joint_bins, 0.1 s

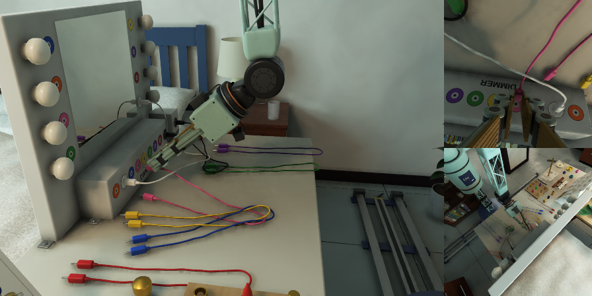R joints -8 67 119 7 -56 1, 892 82 80, 76 0 -65, 0 100 0, 12. Torso joints 327. Camera 585 869 479, 17 -90 -41, -98 -17 -2

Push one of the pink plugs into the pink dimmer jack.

128 128 127 128 129 128 0 128
